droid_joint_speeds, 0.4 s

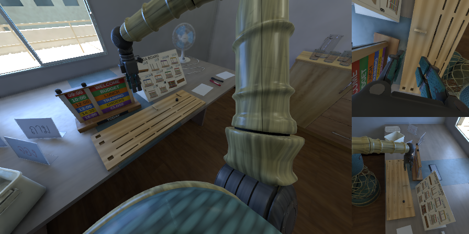R joints 147 27 28 101 -41 -65 122, 735 -217 208, 0 1 -100, -100 -3 0, 40. Torso joints 442. Camera 116 -49 545, 58 -43 -69, -59 -81 0

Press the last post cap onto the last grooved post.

[0.05, 0.29, -0.23, 0.09, -0.20, 0.06, -0.17, 0.65, 0.002]
